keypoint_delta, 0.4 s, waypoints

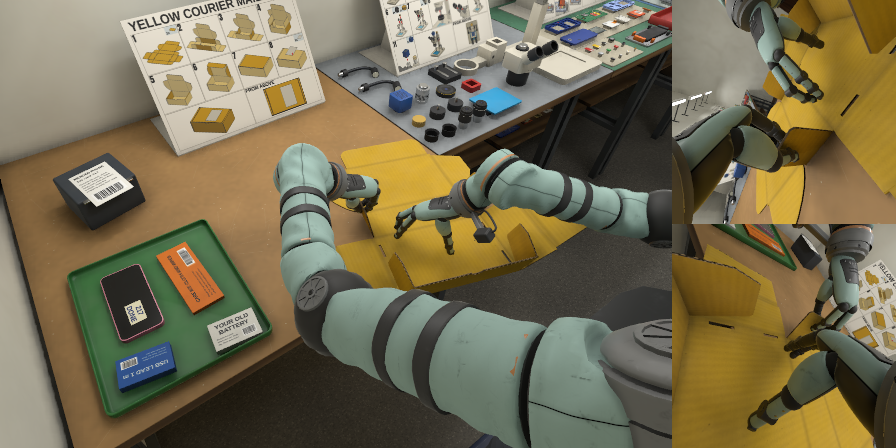R 164 617 551, 0 100 0, -90 0 43, 81, tips 13 -11 103, 18 90 104, 3 89 105. L 53 596 619, 7 94 34, -93 18 -31, 0, tips 14 -34 104, 18 -43 105, 3 -43 104. Base. Camera 647, 0 72 69, 100 0 0

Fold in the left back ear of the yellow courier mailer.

R502499518496500502504500497t500500500i500500500m500499500 L485497500479503481477507485t507463475i497520489m502516491 B500500500
